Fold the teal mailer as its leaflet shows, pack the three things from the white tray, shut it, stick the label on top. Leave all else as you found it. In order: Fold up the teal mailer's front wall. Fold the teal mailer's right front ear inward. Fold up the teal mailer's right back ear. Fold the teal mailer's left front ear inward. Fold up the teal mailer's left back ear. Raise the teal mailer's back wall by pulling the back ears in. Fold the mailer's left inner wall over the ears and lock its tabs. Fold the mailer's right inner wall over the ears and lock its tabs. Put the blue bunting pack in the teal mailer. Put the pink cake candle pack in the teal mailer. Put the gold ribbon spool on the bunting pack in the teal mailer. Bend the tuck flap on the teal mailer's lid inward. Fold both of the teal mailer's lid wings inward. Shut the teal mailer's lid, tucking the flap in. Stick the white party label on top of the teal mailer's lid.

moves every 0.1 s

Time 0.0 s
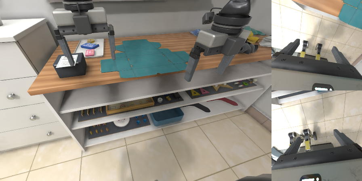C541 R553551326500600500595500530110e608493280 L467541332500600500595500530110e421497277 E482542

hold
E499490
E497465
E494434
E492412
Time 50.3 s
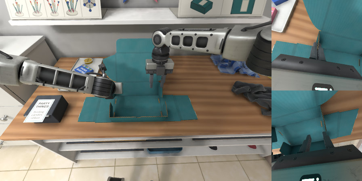C548 R526599348501598481600500502040e570528303 L471609352499576565600500502002e408536303 E504548

R522504522492500500500
R514503514496500500500
R508502508498500499500
R504502504
R502501501500500500500
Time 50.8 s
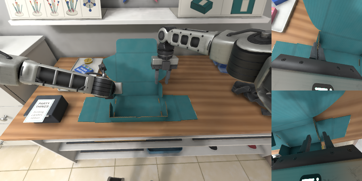C548 R532600353501597474600500502040e563533304 L471609352499576565600499502002e408536303 E504548

hold
hold
hold
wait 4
R500511497
R500522494
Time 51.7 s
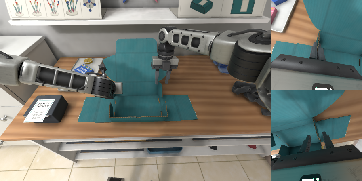C548 R532602353500597474600500502040e563534304 L471609352499576565600499502002e408536303 E504548

R500527493
R501525494
R500516496
hold
hold
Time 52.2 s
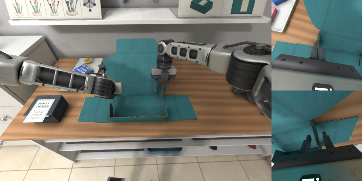C548 R532611350500597474600500502040e565539304 L471609352499576565600500502002e408536303 E504548

R500500500499500500460
hold
R499500500500500500500
hold
hold
hold
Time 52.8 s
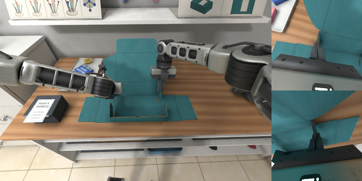C548 R532611350500596473600500502002e564539304 L471609352499576565600499502002e408536303 E504548

hold
hold
L500501501501499500536
hold
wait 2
L500498499
